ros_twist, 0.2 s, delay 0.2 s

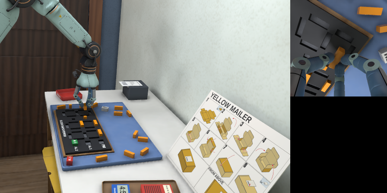R 402 172 920, -3 -1 -100, 98 19 -4, 11, tips 0 -17 147, 10 7 146, -8 7 146. Base. Camera 417 -1121 1463, 18 92 -35, 98 -15 10

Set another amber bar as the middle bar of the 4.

twist: {linear: {x: -0.023, y: 0.001, z: -0.052}, angular: {x: -0.02, y: 0.01, z: -0.01}}
gripper: {position: 0.000}
thumb: {thumb_x: 0.000, thumb_y: 0.000, thumb_z: 0.000}
index: {index_x: 0.000, index_y: 0.000, index_z: 0.000}
middle: {middle_x: 0.000, middle_y: 0.000, middle_z: 0.000}
cmd_vel: {linear: {x: 0.000, y: 0.000}, angular: {z: 0.00}}
